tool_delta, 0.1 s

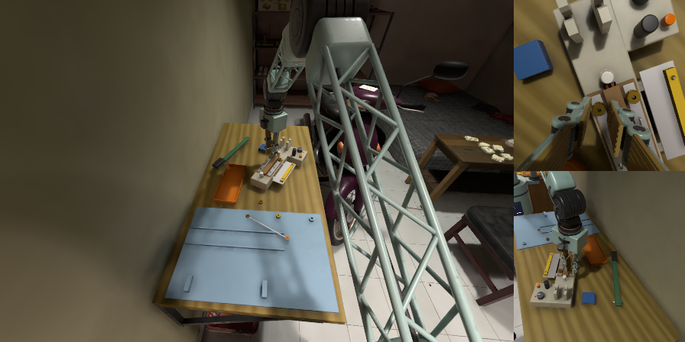R 75 666 871, 0 100 0, 54 0 -84, 27. Camera 760, 0 68 74, 100 0 0

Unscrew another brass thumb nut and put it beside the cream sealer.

R500500500500500542500
